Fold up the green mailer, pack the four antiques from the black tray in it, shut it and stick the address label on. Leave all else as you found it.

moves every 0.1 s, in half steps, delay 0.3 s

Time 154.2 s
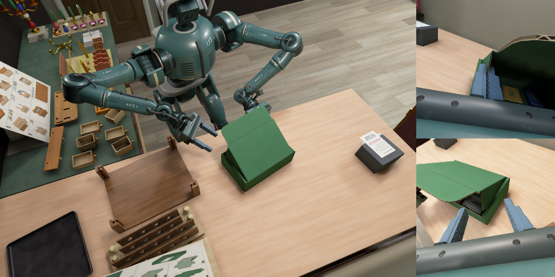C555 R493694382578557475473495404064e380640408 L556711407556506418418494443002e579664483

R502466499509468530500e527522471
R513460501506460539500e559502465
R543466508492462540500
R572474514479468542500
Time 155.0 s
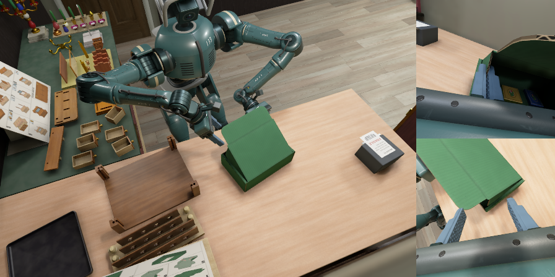C555 R504682383550587498515489402072e408632400 L556711407556506418418494443002e579664483

R601482517464476537500e657482555 L498500504
R601490526471480530500e648500558 L490500511499500498515e507520507
R606502544484490515500e627514555 L478498528e513536513
R590510550e594520545 L471496544e512538516
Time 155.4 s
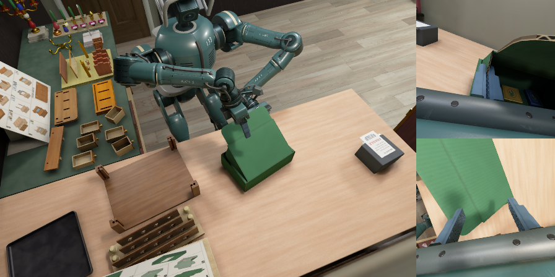C555 R525678386525595480540472413075e441624409 L556711407556506418418494443010e579664483

R551508532 L465492550e513536513
L478492544504502510491e517522527
Re496498498 L509496532514510529500e540488572
L537498524521516548489e553462618
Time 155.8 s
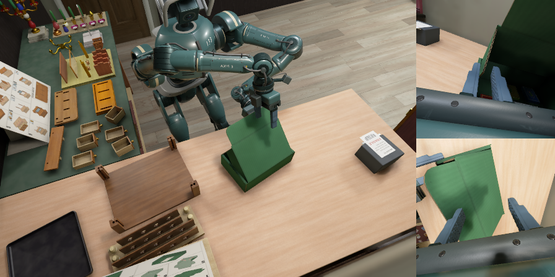C555 R545679394516595472548468419075e462627418 L551710414556505418418494443020e581671486

L545498523523518556500e551456645
L535496518519516549500e536476633
L516496511511510529500e520510584
Le511542540
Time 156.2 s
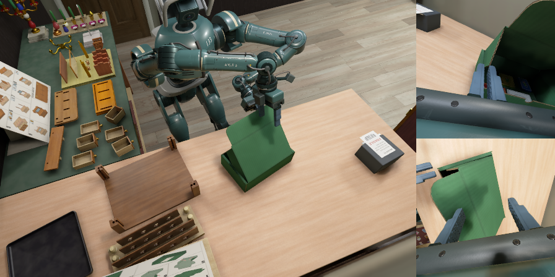C555 R545679394517595472548467419075e461627418 L554709421546527415417480448002e590666507

Le505554518
L502502499e502556515
Le500556514
Le496558512
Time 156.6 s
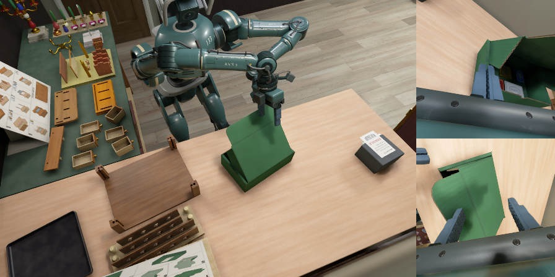C555 R545679394517594472548467419075e461626418 L557709423535540415418469451002e593669518

Le496552512
Le493554511
Le490556511
Le489554509
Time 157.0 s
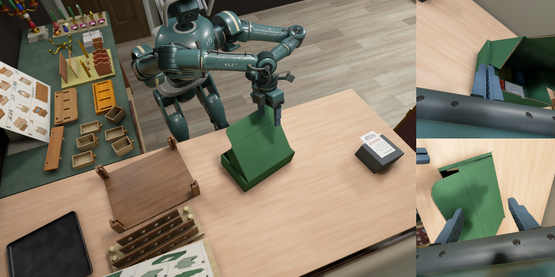C555 R545679394517594472548467419075e461626418 L557709423535540415418469451002e593681521

L500500500e486554509
Le483556506
L500500500502500499500e480558506
Le477558505
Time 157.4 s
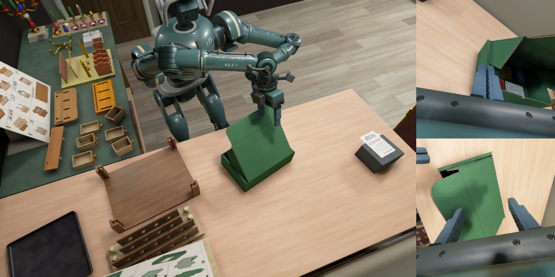C555 R545679394517594472548467419075e461627418 L557709423535540415418469451002e591692523

L502502499501502502495e475554509
L507506496506510520500e492520524
L512510493511522540500
L514512489516530551500
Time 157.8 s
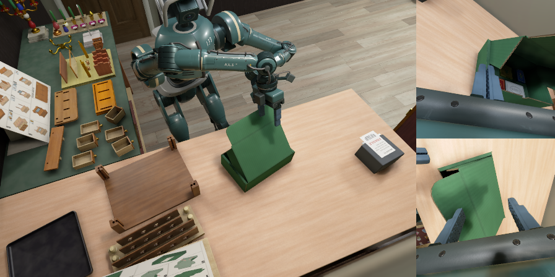C555 R545679394517594472548467419075e461626418 L557709423535541416418469451002e587704524

L509512485515534554500
L505510482514534555500
L507512484512532556500
L508510486514532555500
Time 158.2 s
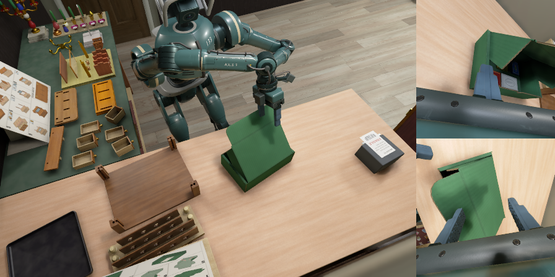C555 R545679394517594472548467419075e461626418 L560711421507554416422450461000e588701533

L505508485514534555500
L502506485514536555500
L503504486511534552500
L502500492506522536500
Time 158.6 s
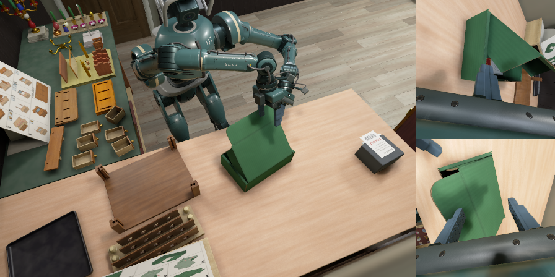C555 R545679394517594472548467419075e461626418 L561713417466557425439426472000e589699531

hold
hold
hold
L476512489500496500500
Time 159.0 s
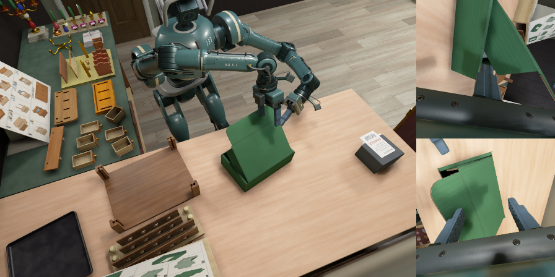C555 R545679394517594472548467419075e461626418 L562714415436546438460412476000e587703522

L454522479500492500500
L449528475
R499502503500498500500 L464528480500496500500
R491520513500494500500 L480530487
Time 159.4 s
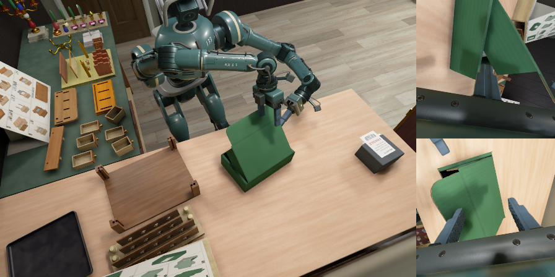C555 R545679394517594472548467419075e461626418 L559715414437546437460412476000e586705522

R482538523500490500500 L492530495
R478552526 L500528500
R481558519
R485566514e497508492
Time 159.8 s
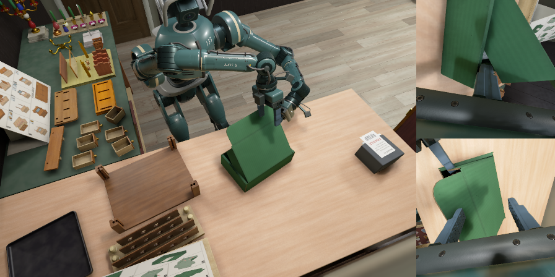C555 R544681396518594472550467420075e459626416 L553719410439545435461411475000e584708520

R490570506e504512495 L499522498
R498570497e512520493
R508566486499498503477e518526491
R515556474493498497500
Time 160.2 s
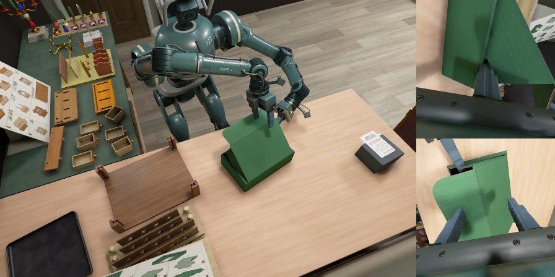C555 R541690400520594472551466421074e457626415 L553720410438544435462411476000e584708520

R517544470489500493500
R514528477
R505522490497500499497
hold
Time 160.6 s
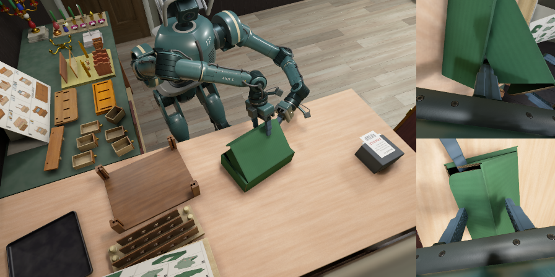C555 R543703398521593470551464422058e460631413 L553720410439544435462411476000e584708520

hold
L501508497
L506494498
R501516497 L529478512
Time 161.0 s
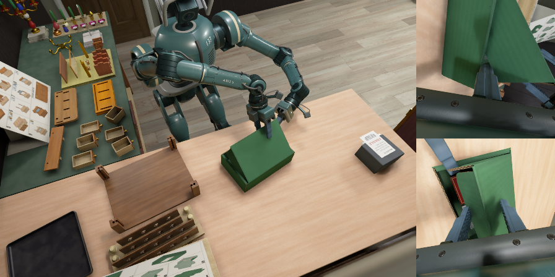C555 R544704396523592467550460423051e460631413 L553720410439544434462411476000e584708520

R499520498498500501500 L557460530
R490532504490502499500e502504499 L581438546
R488538510483500492500e499500498 L579428547497502495510
R489536509480500487500e497498499 L568456526498514478507
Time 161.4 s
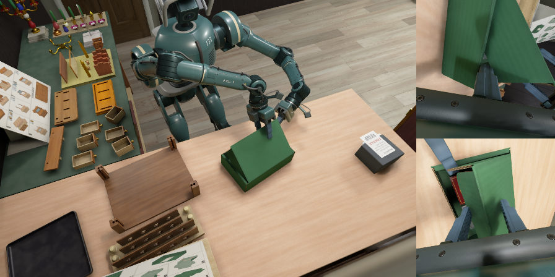C555 R545704395524591467550459424052e460631414 L555718412438546437461412474000e586706522

R489534509480500487497e502504499 L565484502496528460508
R491534508478500488500e507512496 L565500490494534449500
R490532511482500490510e507516493 L564502488495536447505
R487526517502500503500 L565502490495536447500
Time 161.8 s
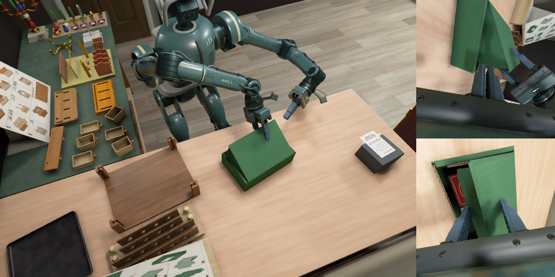C555 R543710398530584456546446429051e460630414 L571707419440551439450416479004e589698522

R483518522525500517516 L566502489495536447503
R485514521537500524500 L568502488494536445500
R485518521539500525500 L568500488494536445503
R490520518540500527500 L570500487494536445500
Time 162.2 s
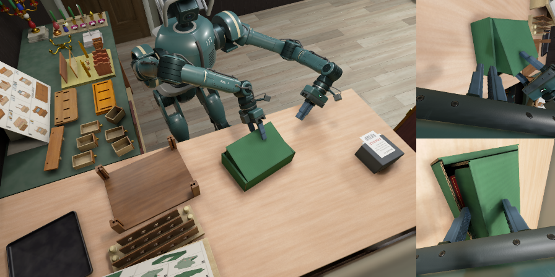C555 R541715401532581451545442432064e460633411 L585707417448570451420440500012e589691510

R492522514539500528500 L570498487494536445503
R495526510533500522500 L570498487494536445500
R495530508524500516500 L571498486495536447504
R496532505 L571496486495536447500
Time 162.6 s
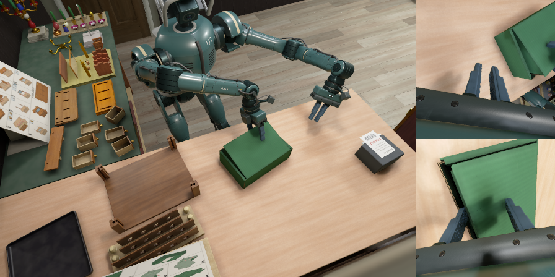C555 R538717404517595475552470420066e460641406 L599707414467585458406476525018e588683502

R498534504506500506500 L572496483494536445503
R498540504 L572496483494536445500
R499544503e510516501 L571496481495536447503
R499544503 L573496480495536447500
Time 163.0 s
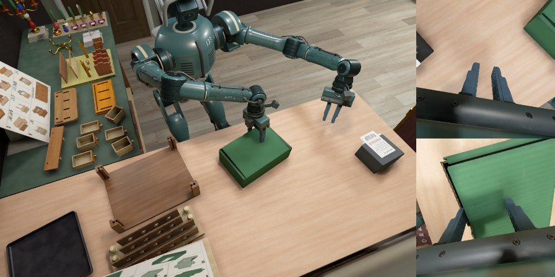C555 R538719404509599487554484417066e461645405 L612706411487591460412509547022e587678498

L574496482493534448505
L576502493490530450500
L578508508485522457509e517514546
L582518529478512469500
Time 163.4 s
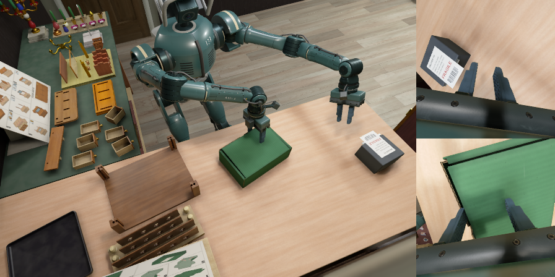C555 R538719404508599488554486417066e462646406 L628705407515588454442545568032e587676497

L580524544473504479500
L553520535479500489500
hold
R499542503
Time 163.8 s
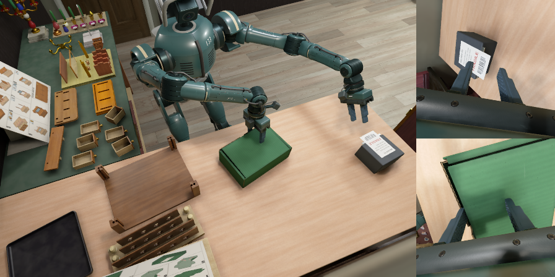C555 R538719404508599489554486417066e462646406 L644706411531574441466567566042e591681509

L502506496
hold
R499538503 L504508495499500498500
R498516504 L506522487489500493500
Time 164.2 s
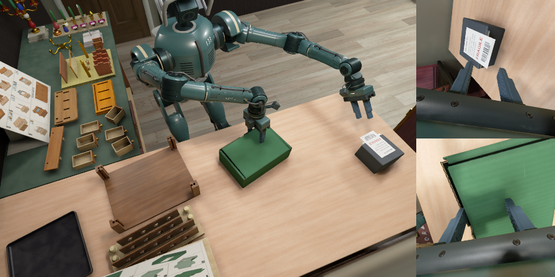C555 R538719404508599489554487417066e462646406 L648708414533569436468572561042e591683512

R498492504497500499494 L511538479478500488500
R498476501497498499500 L513544475472502485500
R502468492499496498484 L511538476470502486500
R503478475 L512536471477500491500
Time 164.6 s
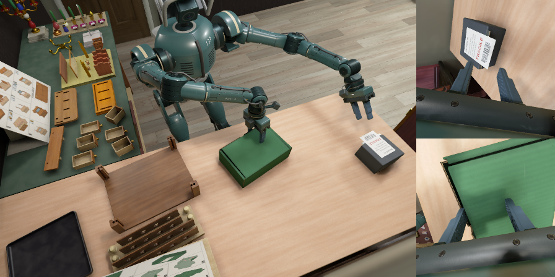C555 R538719405507599489554487417066e462646406 L649711412535565432471576558042e591687514

R503500463499500498485e498502497 L517534463489500493497
R496524474 L519524459495500496500
R490536492 L519514467499500498460
R491540501 L512504481
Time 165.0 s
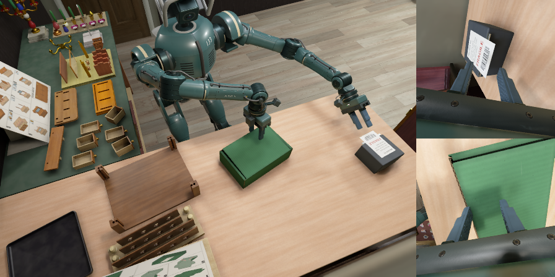C555 R538714403508599489556487418048e460644405 L652718408539549422477587544042e589693514

R497536499 L503498493
hold
R499524498
hold
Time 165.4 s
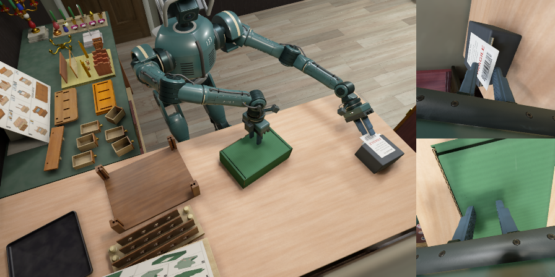C555 R537720400509599489555486418036e460647404 L655721401540547421479588542017e586693503

hold
R499522498 L501502497
L500490496
L500478493
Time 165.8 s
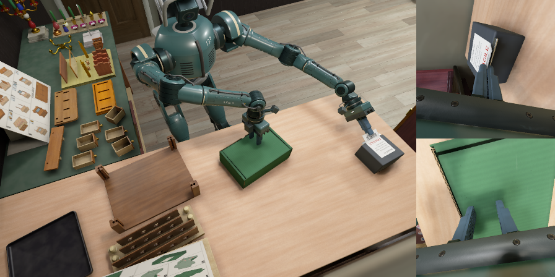C555 R537720400509599489555486418036e460647404 L655719401540546421479589541000e586693503

R499522498498498501500 L502472492500500500500
L503474489497500499500
L501470490
L489446490496500498500
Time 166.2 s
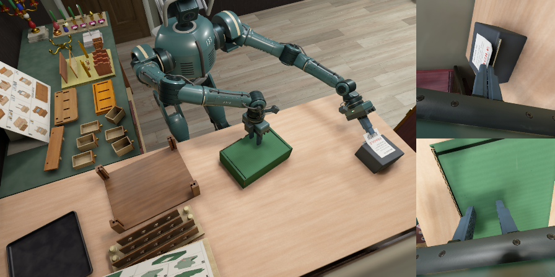C555 R537720400508599489555486418036e460647404 L655716400540547421479588542000e587691502

R497518499 L473424491493500497500
R498492501 L442442494493498497500
R498466497500500500494e493478504 L411480497
R496458474503500493500 L390500498500498500500
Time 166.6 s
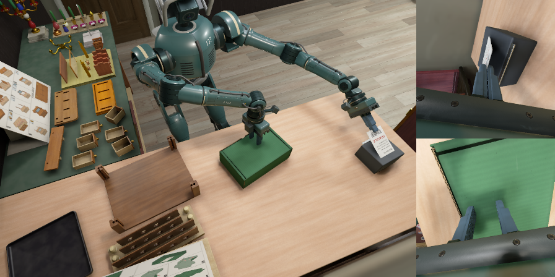C555 R537720400508599489556486418036e460647404 L653706398541544420480590539000e588688504

R491468451508500486486 L388496499500496500500
R487486435511500484500 L390500498500496500500
R488490432513500483493 L390500498
R487490435513498483500 L391500500498498501500e498514504
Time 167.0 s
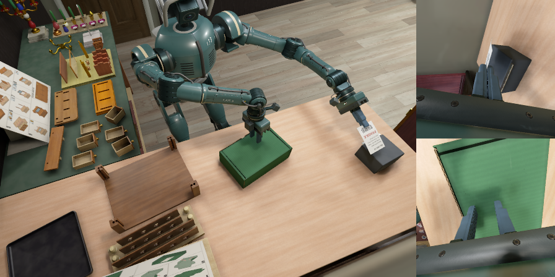C555 R536714397511599491556486418025e455645402 L635701398543542420480591537000e590691514

R486488433513498483494 L390500498498496501500
R485488431513500483500 L390500498500496500500
R486488433513500483493e473522484 L390500498500496500500
R487490435513500483500e480524487 L391502500
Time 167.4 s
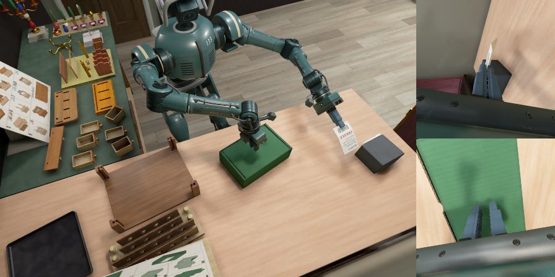C555 R533712383523597500555487417010e446651396 L612701399545542421479591536000e589694515

R489490438512500485500e489526490 L391502500500498500500
R491494459508500490500e494516494 L393500499500496500500
R498498485e499506498 L390500498500496500500
L390500498500496500500
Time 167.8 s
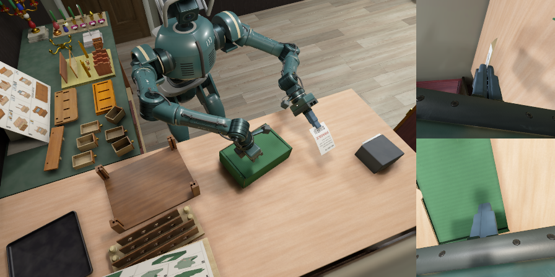C555 R530709369535593509553488416000e442656393 L589700399547541422479591535000e587698509

R501500502 L390498498500496500500
L391500500500496500500
L393498499
L394500496500498500500
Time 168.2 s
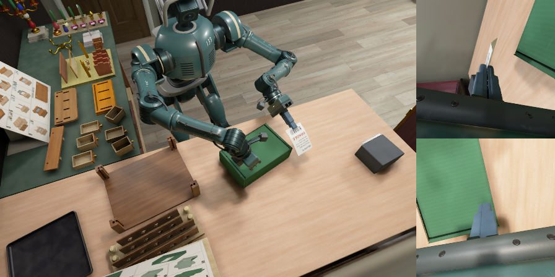C555 R529708365538592511553489416000e442657393 L569700399549541423478591535000e582701500

L395502491500496500500
L401508470e434500426
L415512452
L449510461
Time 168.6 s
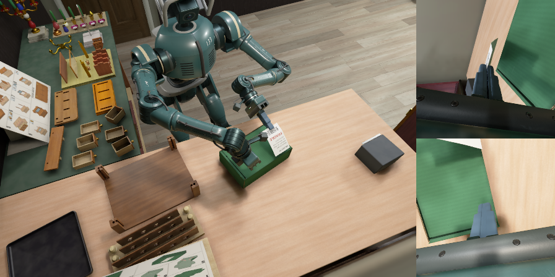C555 R529709365538592511553488416000e442657393 L546700399551541424477591534000e572704486

L480504484
hold
hold
L490514504500502500500
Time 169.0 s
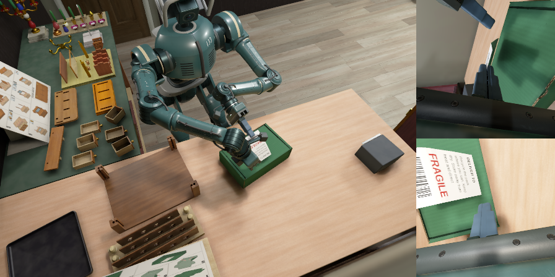C555 R529709365538592511553488416000e442657393 L529702391552541425477591534000e559704473

R504502502 L480524506
R526514522 L478532507500502500500
R547528541500502500500 L484534505
R551542548 L493538507
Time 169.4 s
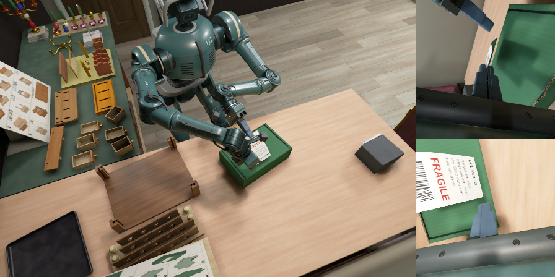C555 R529709365538592511553488416000e442657393 L528703392552541425477591534000e559705473

R540546537 L494538509
R522538519e518512505 L492540510
R507524507e508504502 L492536510
R500514500 L495522508
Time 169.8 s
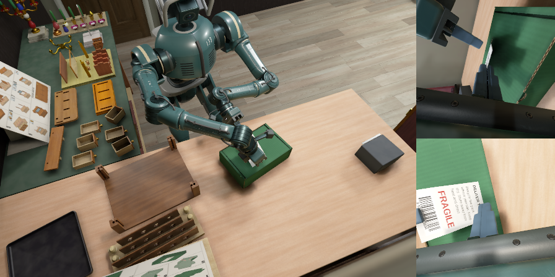C555 R537714372538592511552489415000e447659394 L525709393551541424477591534000e558708474

R500516500 L498508504500502500510
L498500501500502500509
L498496501500500500513
L502494499
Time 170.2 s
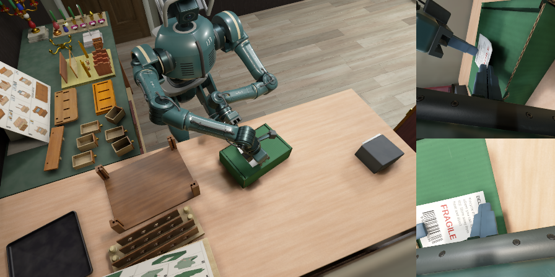C555 R540719374538592511552488415000e449661394 L524716395551541424477591534000e558712476

L499494503
L484488524
L468488546
R500516500 L461510555499500498500
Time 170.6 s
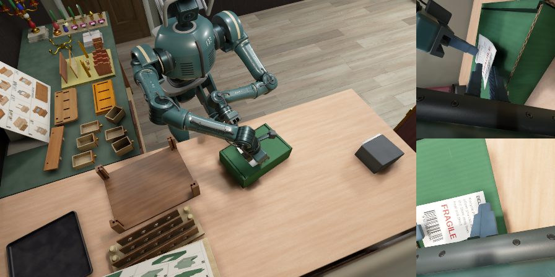C555 R540719374538592510552488415000e449661394 L523716395551540424477591533013e557712476

L466540547496500498500e491524513
L483566525492500495500e498526520
L498574504491500494500e503524524
L510558486494500494500
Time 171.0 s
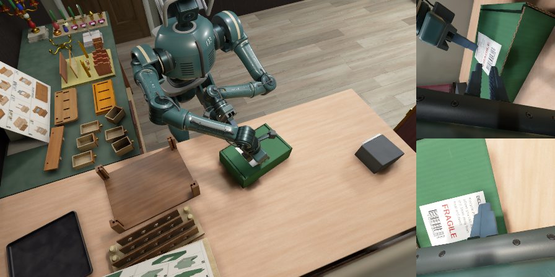C555 R540719374538592510552488415000e449661394 L517716405551539424478592533013e555715477

L514532482496500498500
L512514485
hold
hold
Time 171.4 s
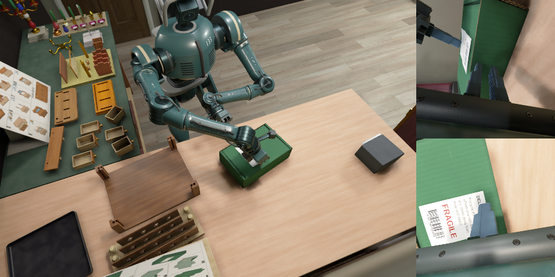C555 R540719374538592510552488415000e449661394 L516728406553534422481594528013e556718480

R494512509
R487510517
R476510534506498506500
R469510545510496508500
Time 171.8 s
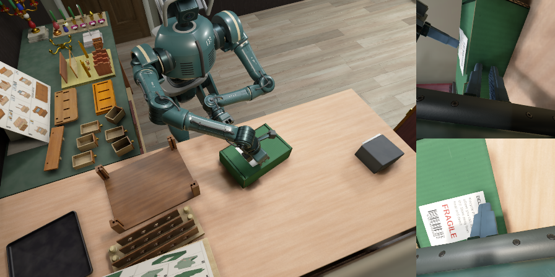C555 R540719374538592510552488415000e449661394 L517729404553532421482595527014e556718481

R465510550513494509500
R465510550513494509500e475492494
R465508550513494509500
R465508550511494510500 L502502496500500500500
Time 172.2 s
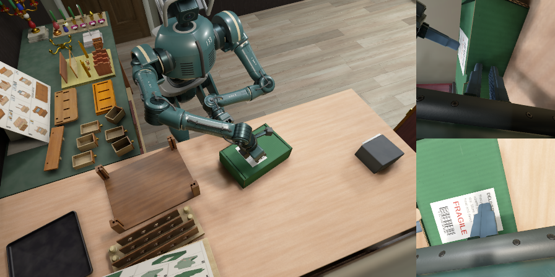C555 R536719379537592512553490415000e445659393 L517729404553532421482595527014e556718481

R465508550511496510500
R469504545510496508500
R485490521505498504500
R506476491499500498500
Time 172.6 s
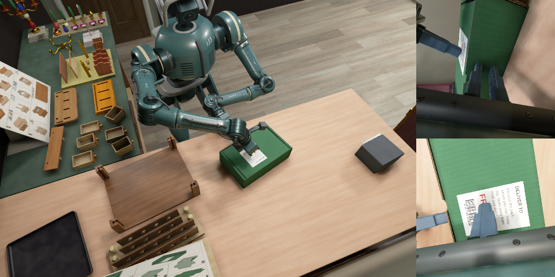C555 R530719389532593520556499417000e440658392 L517729404553532421482595527013e556718481

R534472453491504494500e521490508
R551480428487506491500e541496512 L502500499
R557496417486508490500e548510512
R551514423486508490500e544524510
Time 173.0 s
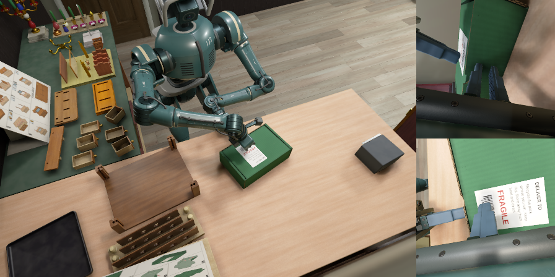C555 R527717393530593523557502418000e437657391 L518729404553532421482595527014e556718481

R533532451e533524508
R513540483e513522501
R487530517504498502500
R470522542510494508500
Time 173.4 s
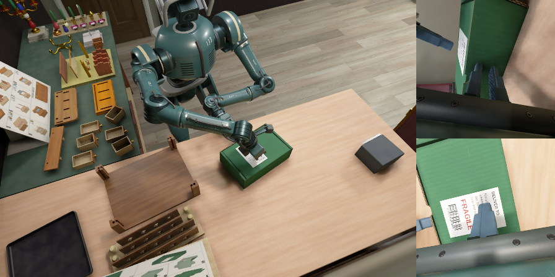C555 R538717376537592512552490415000e448660394 L518729404553533421482595527013e556718481

R457522560516492514500
R455522568518490514500
R455522568518490514500e480498494
R455522568520490516500
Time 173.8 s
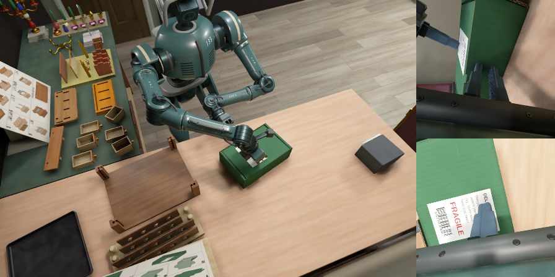C555 R536719379536592515554492416000e444660393 L517729404553532421482595527013e556718481

R455520568520492516500
R457520563520492516500
R469520548
R482520528
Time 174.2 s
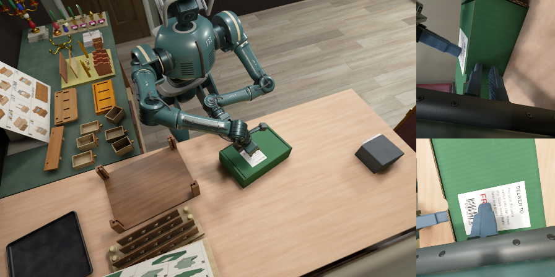C555 R529719389530592524558503418000e441659392 L517729405553532421482595527013e556719481

R490520518507496507500
hold
hold
R486480504505498504510 L510488520507500503508
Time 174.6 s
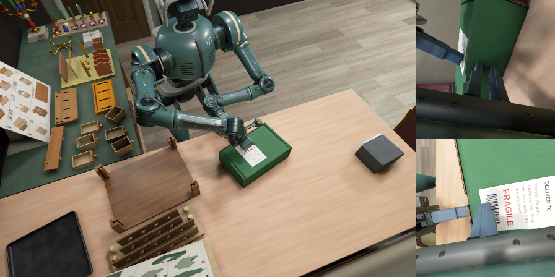C555 R524719396525592531559510420000e438659391 L517729405553532421482595527013e556719481

R477446493505498504520e487474501 L520474547513500509522
R455428474e458468498 L541458557520500513500
R428440465501500502526e436472496 L560450554525500517525
R412452458e421480495 L573446549528500518500
